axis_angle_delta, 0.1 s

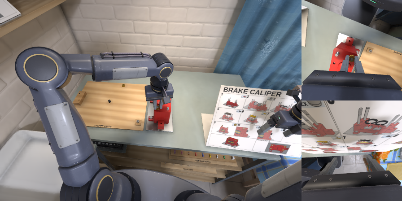R 382 -420 967, 0 1 -100, 12 -99 -1, 92. L 421 58 967, 0 0 -100, -34 94 0, 16. Base. Head 12 50. Camera 47 15 1461, 62 13 -77, 20 -98 0

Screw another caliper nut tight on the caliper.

right position: 0.0 0.0 0.0; rotation: -0.98 0.21 0.01 0.1
left position: 0.1 0.0 0.0; rotation: 0.00 0.00 -1.00 31.1; gripper: 0.0
base: 0.0 0.0 0.0
